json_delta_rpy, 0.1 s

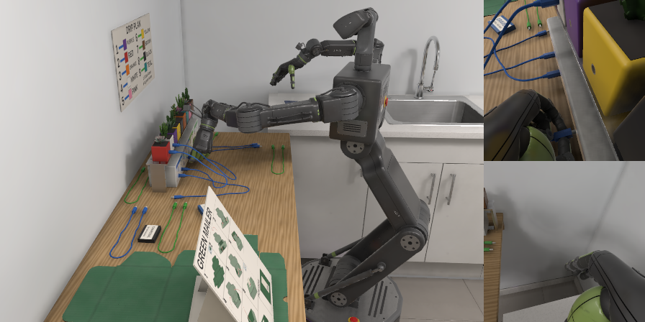R 429 -300 199, 12 41 -90, 96 -27 0, 96, tips 15 -12 123, 21 106 124, 4 106 125, -13 107 122, -28 104 102. L 613 282 16, 46 2 -89, 43 -88 20, 0, tips 17 -36 105, 19 -57 108, 6 -44 67, -10 -41 59, -21 -40 54. Base. Camera -237 1729 764, 36 -84 -41, -92 -39 -1

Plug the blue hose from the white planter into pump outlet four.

{"right": {"position": {"x": -0.4, "y": -0.2, "z": 0.1}}, "left": {"position": {"x": 2.0, "y": 0.2, "z": -0.3}, "rotation": {"roll": 0.1, "pitch": -0.2, "yaw": 0.9}, "middle": {"middle_x": 0.0, "middle_y": 0.0, "middle_z": -0.9}, "ring": {"ring_x": 0.1, "ring_y": -0.1, "ring_z": -1.4}, "little": {"little_x": -0.4, "little_y": -0.9, "little_z": -1.1}}}
